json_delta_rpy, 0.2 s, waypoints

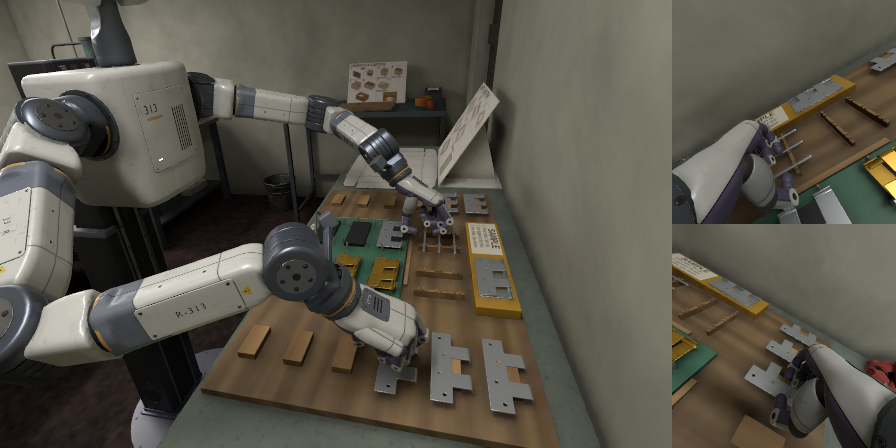R 626 -298 884, -2 24 -97, 100 5 -1, 12, tips 18 28 106, 18 66 107, 6 43 74, -10 41 66, -22 39 60. L 675 44 885, 4 -24 -97, -100 7 -6, 18, tips 16 -24 106, 17 -69 108, 6 -43 74, -10 -40 66, -21 -39 60. Base. Camera 669 -704 1296, -23 86 -45, 97 22 -6

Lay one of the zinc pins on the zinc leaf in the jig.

{"right": {"position": {"x": 0.0, "y": 0.0, "z": 0.1}, "thumb": {"thumb_x": -0.1, "thumb_y": -0.2, "thumb_z": 0.0}, "index": {"index_x": 0.0, "index_y": 0.0, "index_z": -0.1}, "middle": {"middle_x": 0.0, "middle_y": 0.7, "middle_z": -0.5}, "ring": {"ring_x": 0.0, "ring_y": 0.0, "ring_z": -0.6}, "little": {"little_x": 0.2, "little_y": 0.1, "little_z": 0.0}}, "left": {"position": {"x": 0.0, "y": 0.0, "z": -3.0}, "grip": 0.07, "thumb": {"thumb_x": 0.8, "thumb_y": -6.1, "thumb_z": -0.2}, "index": {"index_x": 1.1, "index_y": 8.4, "index_z": 0.2}, "middle": {"middle_x": 0.0, "middle_y": -0.2, "middle_z": -0.2}, "ring": {"ring_x": -0.1, "ring_y": -0.2, "ring_z": -0.7}, "little": {"little_x": 0.3, "little_y": 0.0, "little_z": 0.2}}, "base": {"forward": 0.0, "left": 0.2, "turn_left": 0.0}}
